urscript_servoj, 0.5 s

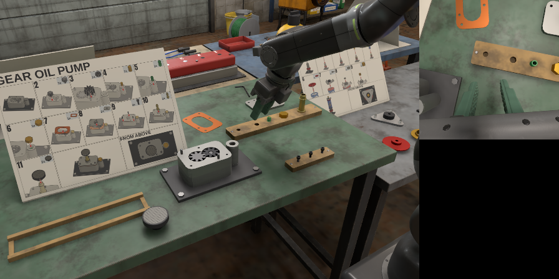R joints -15 21 96 0 40 1, 558 63 940, 39 10 -92, 24 -97 0, 34. Torso joints 352. Camera -122 593 1401, 74 -40 -54, -49 -87 -3
servoj([-0.2588, 0.3676, 1.6683, -0.0086, 0.6952, 0.0233])
rq_move(177)
set_torso([0.352])

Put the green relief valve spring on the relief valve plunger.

servoj([-0.0663, 0.5119, 1.5758, 0.0410, 0.6419, -0.0932])
